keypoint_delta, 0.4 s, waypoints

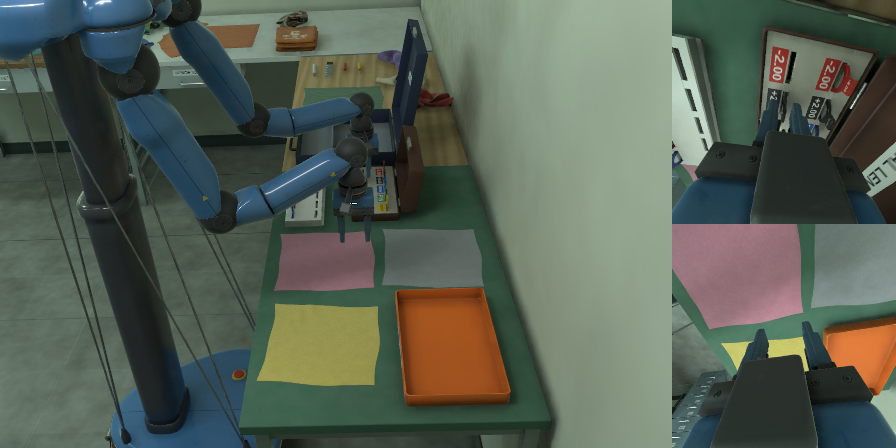R 2 929 1321, 0 100 0, 100 0 -1, 50. L 36 1018 1781, 0 100 0, 100 0 -1, 20. Base. Camera 1070, -3 56 83, 100 5 0

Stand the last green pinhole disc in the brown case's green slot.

R500500500 L495468499 B500500500
